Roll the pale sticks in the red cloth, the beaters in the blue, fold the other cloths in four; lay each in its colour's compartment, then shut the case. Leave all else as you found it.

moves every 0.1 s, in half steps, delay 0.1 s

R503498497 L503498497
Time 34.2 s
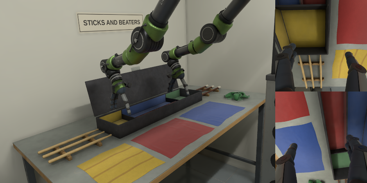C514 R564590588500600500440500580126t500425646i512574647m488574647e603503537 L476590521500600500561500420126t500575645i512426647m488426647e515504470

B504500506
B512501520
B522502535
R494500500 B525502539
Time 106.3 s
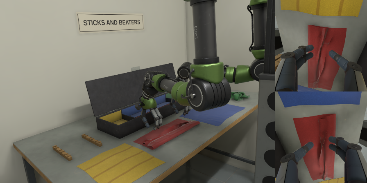C514 R557605536509599490568487428040t500471645i512528646m488528647e641546489 L514606495510599489432515572041t500530645i512472646m488472647e555546409

hold
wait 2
R503500497
hold
hold
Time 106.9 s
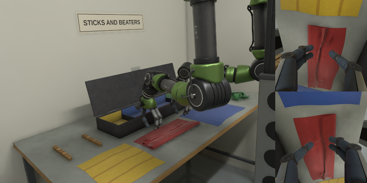C514 R558605536509599490568487428040t500471645i512528646m488528647e641546489 L514606495510599489432515572041t500530645i512472646m488472647e555546409

hold
R499504493505500503500t500504500i500495500m500495500 L503504497504500504500t500496500i500505500m500505500
R497510487511500509500 L507510496511500509500
R494518478519500518500t500504500 L512520495519500518500t500496500
R493524471524500524500t500506499i500496499m500495499 L516524494527500524500t500497500
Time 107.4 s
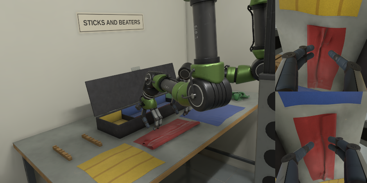C514 R557606535507600494568491427033t500474645i512524646m488524647e645546488 L515607495507599492432510573034t500526645i512476646m488476647e556546405

R493530468530500527500t500501500i500499500m500499500 L519528494531500529500t500491497i500506498m500507498
R492532467530500527500t500505499i500496499m500495499 L519528494532500527500t500498500i500502500m500502500
R493530474523500523500t500499501i500501501m500501501 L514530495526500523500t500501501i500500501m500499501
R494528481515500516500 L510530496519500515500m500497501
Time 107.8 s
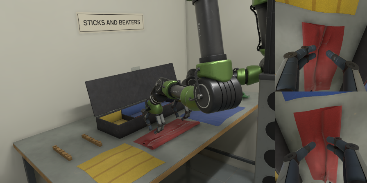C514 R555611530492599510568513428026t500478645i512521646m488521646e654544488 L517611495491599509432487572025t500521644i512479646m488480646e557543394

R498526491 L506526500
R499522496m500501500 L503522500i500499500
R501516499501500501500 L501516501
R501512499 L501512499
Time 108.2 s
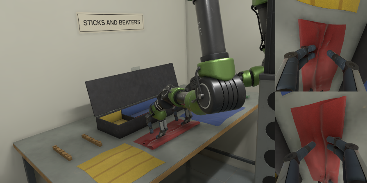C514 R555615528486598515567520428029t500477646i512523647m488522647e656544488 L518615495486598515433479571029t500524646i512477647m488477647e557543393

hold
hold
Rm500501500
hold
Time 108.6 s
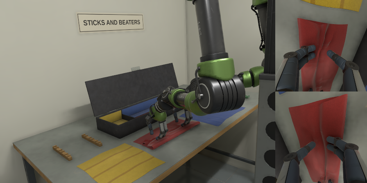C514 R555617528486598515567521428029t500476646i512523647m488522647e656544488 L518617495486598515433479571029t500524646i512478646m488478646e557543393

Lm500499500
hold
R500500500m500501500
hold
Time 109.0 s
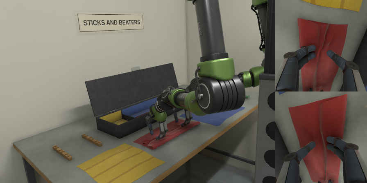C514 R555617528486598515567521428029t500476646i512523647m488522647e656544488 L518617495486598515433479571029t500524646i512478646m488478646e557543393

R501500499 L501500499m500499501
R504500496 L504502496i500498501
R506502492 L506502492
R509502489i500500499 L509502489m500498501
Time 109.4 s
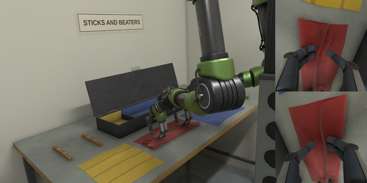C514 R555617528486598515567521428029t500476646i512523647m488523647e656544488 L518617495486598515433479571029t500524646i512477647m488478647e557543393

R511502488 L511502488i500498500
R513500488 L512500489i500500499m500500499
R513498488i500500501 L512500487
R512498487 L512500487
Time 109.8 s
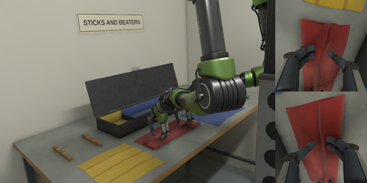C514 R557617526486598515567521428029t500476646i512523646m488523646e658543489 L520617493486598515433479571030t500524646i512477646m488477647e557542390

R512500487 L512500487i500499501
R512500487 L512500487m500499501
R509500489i500501500 L511502488
R508500491 L508502491m500498501
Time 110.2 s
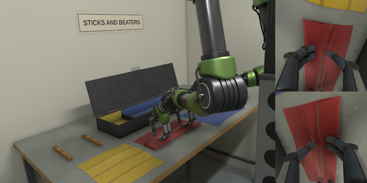C514 R559617524486598515567521428029t500476646i512522647m488523647e660542489 L522617490486598515433479571029t500524646i512478646m488478646e556542388

Li500498501
hold
L501502499i500498501
R500500500
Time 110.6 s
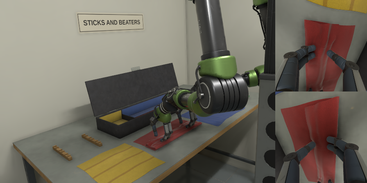C514 R560617523486598515567521428030t500476646i512523647m488523647e661542489 L523617490486598515433479571029t500524646i512478647m488478646e556541387

Li500498501m500498501
hold
hold
hold
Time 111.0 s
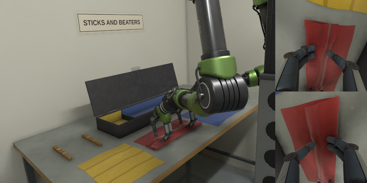C514 R560617523486598515567521428030t500476646i512523647m488523647e661542489 L523617489486598515433479571030t500524646i512477647m488477647e556541387

R499500501 Li500498500
hold
hold
hold
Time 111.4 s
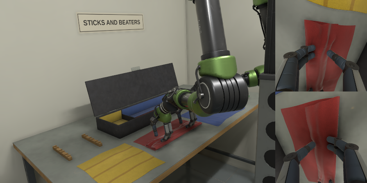C514 R559617523486598515567521428030t500476646i512523647m488523647e661542489 L523617489486598515433479571030t500524646i512476647m488477647e556541387

hold
hold
R503500497 L501502499i500501500
R506500495 L503502495
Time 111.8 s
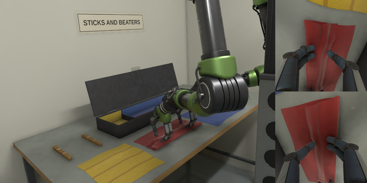C514 R559617523486598515567521428030t500476646i512523647m488523647e661542489 L523617489486598515433479571031t500524646i512476647m488477647e556541387

R510500491 L508502491
R511498488 L511502488
R512498487 L514500485m500499500
R514498485 L514500485
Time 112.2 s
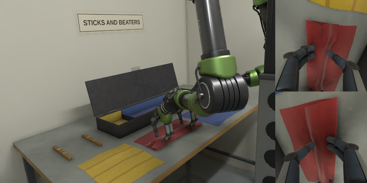C514 R561617522486598515567521428030t500476646i512523647m488523647e663542490 L524617488486598515433479571030t500524646i512477647m488477647e555541385

R511490488499498499500 L512494487
R504480496496498496500 L507486493497500497500
R493470517491500492500 L494474505493500495500
R482468540487502488500 L479466519489500491500m500500499
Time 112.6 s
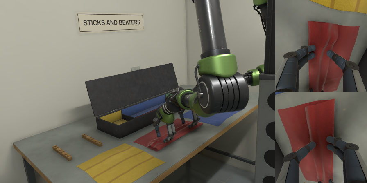C514 R562615520487598514568519429030t500476646i512523647m488523647e663541490 L526616486487598515433480571030t500524646i512477647m488476647e555540384

R472472562484500485500 L457466538485500486500m500501500
R464478577483500483500 L439474552481500482500
R461490583485500486500 L430486560483500483500
R460502578488500489500 L433500560485502486500
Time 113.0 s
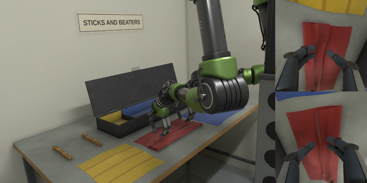C514 R559611529495600506568508427030t500476646i512523647m488523647e655544486 L520611491493600507432490572030t500524646i512477647m488477647e558543392

R462518566493500493500 L440516553491502492500
R466528555 L452528545
R474530539 L463530533
R481524527500500500500 L475524523
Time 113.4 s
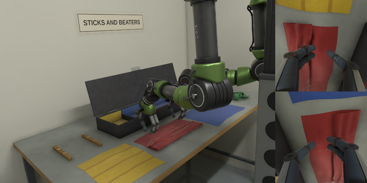C514 R552613541500600500568500427030t500476646i512523647m488523647e640546489 L509613500500600500432500573030t500524646i512477647m488477647e555546409

R491514514 L485514513
hold
L499500501500498500500
hold
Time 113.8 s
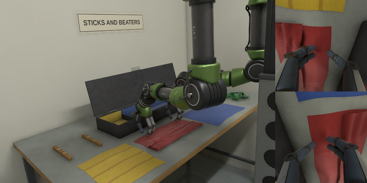C514 R549616545500600500568500427030t500476646i512523647m488523647e636547491 L506617504500600500432500573030t500524646i512477647m488477647e553547413

hold
hold
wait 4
R500510500 L500510500
R499518501 L500520503
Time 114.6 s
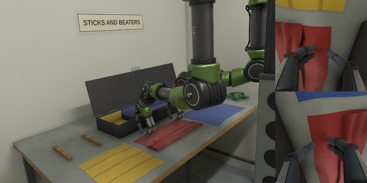C514 R549616545500600500568500427030t500476646i512523647m488523647e636547491 L506617504500600500431500573030t500524646i512477647m488477647e553547413

R499524501 L500524503
R499522501 L499522501
R500518500 L500518500
R500514500 L501514499
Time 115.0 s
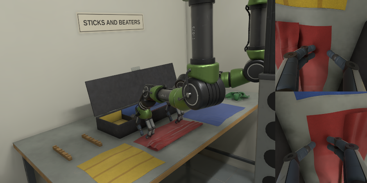C514 R549620545500600500568500427030t500476646i512523647m488523647e635547492 L505620504500600500431500573030t500524646i512477647m488477647e553547415

L501508499
hold
Rt500499500
hold
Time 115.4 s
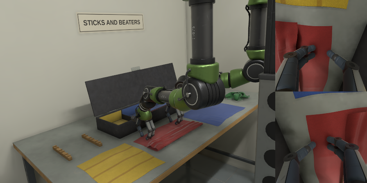C514 R549622545500600500568500427029t500477645i512523647m488523647e635547492 L505622504500600500431500573030t500524646i512477647m488477647e552547415

Rt500498500
Rt500504500i500495500m500496500 Lt500496500i500504500m500505500
Rm500495500 Lt500495500i500505500
Ri500495500m500495500 Lt500495500i500505500m500505500
Rt500505500i500495500m500495500 Lt500495500i500505500m500505500
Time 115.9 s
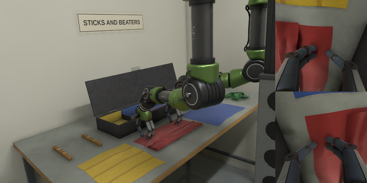C514 R549622545500600500568500427023t500480645i512520647m488520647e635547492 L505622504500600500431500573023t500521645i512480647m488480647e552547415

Ri500495500m500495500 Lt500495500i500505500m500505500
Rt500504500i500495500m500495500 Lt500495500i500505500m500505500
Rt500504500i500495500m500495500 Lt500495500i500505500m500505500
Rt500504500i500495500m500495500 Lt500495500i500505500m500505500
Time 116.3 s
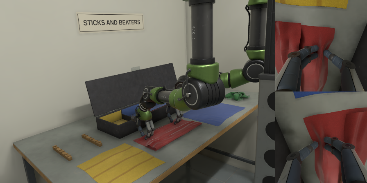C514 R549622545500600500568500427012t500485645i512514647m488514647e635547492 L505622505500600500431500573011t500514645i512486647m488486647e552547415

Rt500504500i500495500m500495500 Lt500496500i500505500m500505500
Rt500504500i500495500m500495500 Lt500496500i500505500m500505500
Rt500504500i500495500m500495500 Lt500496500i500505500m500505500
Rt500504500i500495500m500495500 Lt500496500i500505500m500505500
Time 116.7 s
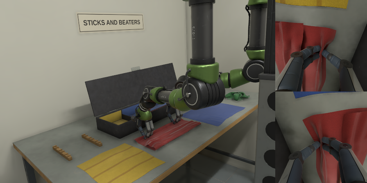C514 R549622545500600500568500427002t500490645i512509647m488509647e635547492 L505622504500600500431500573001t500509645i512492647m488491647e552547415

Rt500504500i500495500m500495500 Lt500496500i500505500m500505500
Rt500504500i500495500m500495500 Lt500496500i500505500m500505500
Rt500504500i500495500m500495500 Lt500495500i500506500m500506500
Rt500505500i500495500m500494500 Lt500499499i500504499m500502499
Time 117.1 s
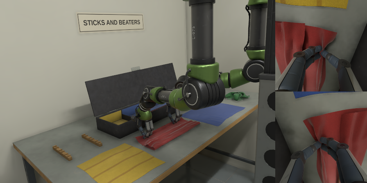C514 R549621545500600500568500427000t500492646i512505647m488505647e635547492 L505621504500600500431500573000t500507646i512495648m488493648e552547415

R501504499t500506497i500494497m500494497 Lt500488494i500510495m500511495
Rt500518491i500485493m500485493 Lt500477487i500519490m500519490
Rt500528483i500477487m500477487 Lt500470481i500524486m500525486
Rt500530481i500475486m500475486
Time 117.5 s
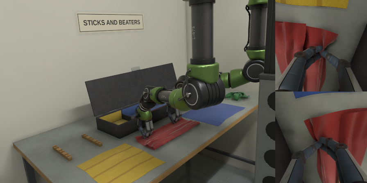C514 R548621545500600500568500427000t500493646i512503647m488504647e635547492 L505622504500600500431500573000t500507645i512496647m488495647e552547415

Ri500476486
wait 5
R503498497 L500500497
R503494497 L500494497
R504486496 L502488496
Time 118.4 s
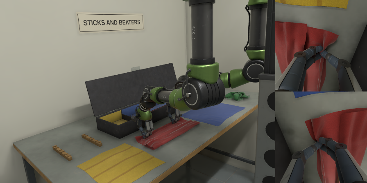C514 R549621545500600500568500427000t500493646i512502647m488504647e635547492 L506621504500600500431500573000t500506645i512496647m488496646e553547415

R504478496 L504480496
R506472495 L506474495
R508472491 L509470492
R511470488 L511470488
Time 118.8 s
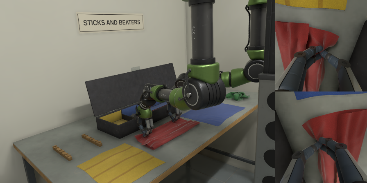C514 R549618545500600500568500427000t500493646i512502647m488503647e636547492 L506618504500600500431500573000t500506645i512496647m488497646e553547414

R515470484 L514470485
R518470481 L517470483
R518470478 L520468480
R518470478 L521468479
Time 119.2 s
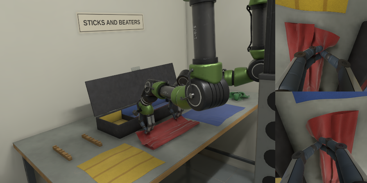C514 R551613542500600500568500427000t500493646i512502647m488503647e639547490 L508613502500600500431500573000t500506645i512496647m488497646e554547411

R518470478 L520470480
R517474483 L517476483
R514480485 L512480487
R508488491
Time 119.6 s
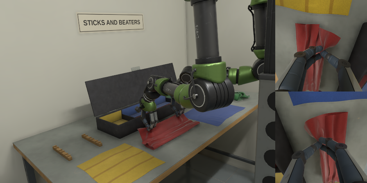C514 R554608539500600500568500427000t500493646i512502647m488503647e643546488 L511608499500600500431500573000t500506645i512496647m488497646e556546406

hold
L503498497
hold
hold
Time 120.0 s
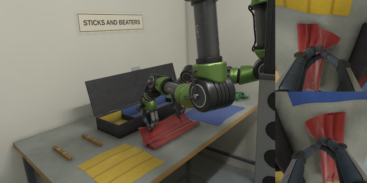C514 R555607538500600500568500427000t500493646i512502647m488503647e644546488 L512607498500600500431500573000t500506645i512496647m488497646e556546405

hold
R506498495 L505500493
R512498489501502501500 L511500488501498501500
R521500479503506503500 L518500478503494503500
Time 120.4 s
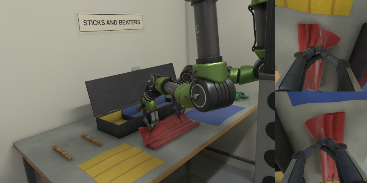C514 R555607538500600500568500427000t500493646i512502647m488503647e644546488 L512607498500600500431500573000t500506645i512496647m488497646e556546405

R527500473504508504500 L524500473505492503500
R530502471504510504500 L529500466505490503500
R532502469505510503500 L529502466505492503500
R530506471505508503500 L526506466504492504500
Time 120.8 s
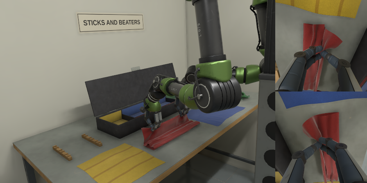C514 R560608533498600502564503423000t500493646i512502647m488503647e652544486 L517608492498600503428496569000t500506645i512496647m488497646e558544397

R529506472504508504500 L526508469504492504500
R530510473504508504500 L524510470504492504500
R528512475504508504500 L524512470503492503500
R526514475 L523514472503494503500
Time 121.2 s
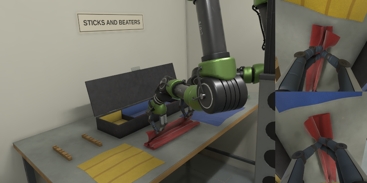C514 R564609528495600505560507421000t500493646i512502647m488503647e659542485 L521609488495600505425493565000t500506645i512496647m488497646e558542390

R526516475503506503500 L523516472504494502500
R525518477503506503500 L520518474505494503500
R524518479504506504500 L518518476
R521518481504504504500 L517518477504496504500
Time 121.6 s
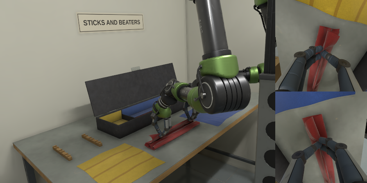C514 R568611525494600507558509419000t500493646i512502647m488503647e663541486 L524612484494600508423490563000t500506645i512496647m488497646e557541386

R519518483503504503500 L517518477503496503500
R521520484503504503500 L517520480503496503500
R518520484504504502500 L515520481503496503500
R518518487504504502500 L512518484503496503500
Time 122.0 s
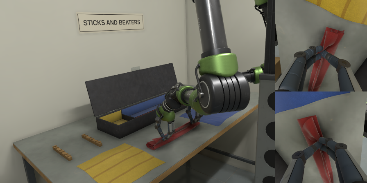C514 R571614521491599509556512418000t500493646i512502647m488503647e667540487 L527615481492599510422488561000t500506645i512496647m488497646e555540382

R513512491 L509512486501496501500
R509508495 L505508490
R506504498500502500500
hold
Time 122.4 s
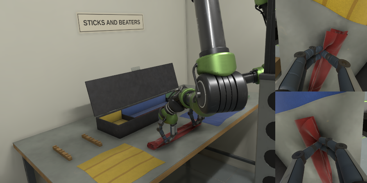C514 R572616520490599510555514417000t500493646i512502647m488503647e669539489 L529617479491599511421486559000t500506645i512496647m488497646e553539381

hold
hold
hold
hold
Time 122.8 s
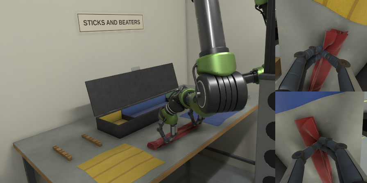C514 R573616520490599510554514417000t500493646i512502647m488503647e670539489 L529617479491599511421486559000t500506645i512496647m488497646e553539380

hold
hold
hold
hold
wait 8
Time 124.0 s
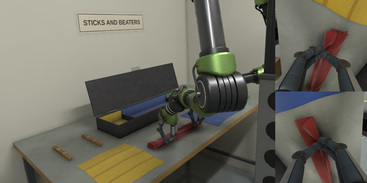C514 R573616520490599510554514417000t500493646i512502647m488503647e670539489 L529617479491599510421486559000t500506645i512496647m488497646e553539381

hold
hold
hold
hold
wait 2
